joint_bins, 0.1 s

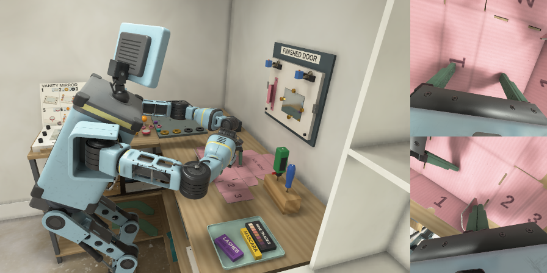R joints 110 30 -81 92 90 -82 12, 544 -87 875, 0 26 -97, 74 -65 -18, 0. L joints 111 11 -84 58 89 -78 -39, 633 31 837, 2 -23 -97, -100 -8 0, 100. Torso joints 367. Base. Camera 236 -1100 1549, 20 88 -43, 98 -20 4

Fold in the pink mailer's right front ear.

131 128 126 118 124 125 143 12 128 128 128 128 128 128 128 234 128 128 128 128
